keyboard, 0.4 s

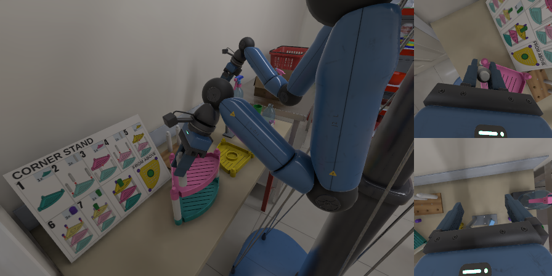R 92 335 1084, -43 86 26, 51 0 86, 94. L -78 361 408, -46 87 -16, -33 0 94, 26. Base. Camera 1460, 0 54 84, 100 0 0

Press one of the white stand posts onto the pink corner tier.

L> a24 f8 w1 q1 x10
